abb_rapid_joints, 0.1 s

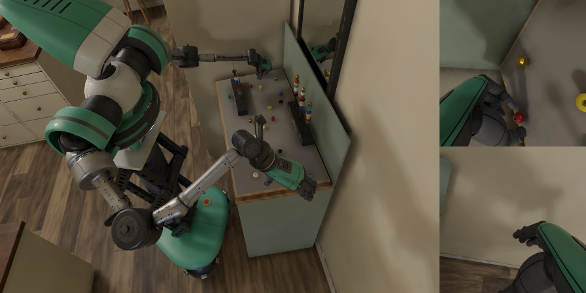R joints 70 41 -57 95 -131 83 -136, 578 -173 1158, 0 0 -100, 100 0 0, 96, tips 15 -12 123, 21 106 124, 4 106 125, -13 107 122, -28 104 102. L joints 11 49 -2 51 15 -46 9, 366 722 833, -34 38 -86, -86 -50 12, 18, tips 15 -23 125, 15 -70 125, 6 -43 74, -10 -40 66, -21 -39 60. Torso joints 393. Base. Camera 580 -575 1865, -25 57 -78, 96 23 -14
T_ROB_R: MoveAbsJ [70.1,41.4,-57.1,95.3,-130.6,83.2,-136.2], vmax, fine, tool0;
T_ROB_R: g_MoveTo 96.0;
T_ROB_R: Set_thumb [14.9,-12.0,123.1];
T_ROB_R: Set_index [21.1,105.6,124.2];
T_ROB_R: Set_middle [3.9,106.3,125.3];
T_ROB_R: Set_ring [-12.5,106.7,121.6];
T_ROB_R: Set_little [-28.2,104.3,102.2];
T_ROB_L: MoveAbsJ [10.8,48.7,-1.5,51.2,15.4,-45.8,9.0], vmax, fine, tool0;
T_ROB_L: g_MoveTo 18.5;
T_ROB_L: Set_thumb [15.0,-23.1,124.6];
T_ROB_L: Set_index [15.0,-70.0,125.5];
T_ROB_L: Set_middle [6.4,-43.3,74.0];
T_ROB_L: Set_ring [-9.9,-40.1,66.3];
T_ROB_L: Set_little [-21.2,-39.0,60.0];
Set_torso [393.1];
Set_base [0.0,0.0,0.0];

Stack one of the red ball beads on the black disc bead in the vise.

T_ROB_L: MoveAbsJ [11.6,48.1,-1.9,49.7,14.9,-44.8,9.0], vmax, fine, tool0;
T_ROB_L: g_MoveTo 18.4;
T_ROB_L: Set_thumb [15.0,-23.8,124.5];
T_ROB_L: Set_index [15.3,-70.1,125.4];
T_ROB_L: Set_middle [6.9,-43.4,74.3];
T_ROB_L: Set_ring [-10.0,-39.6,65.8];
T_ROB_L: Set_little [-20.9,-39.0,60.2];
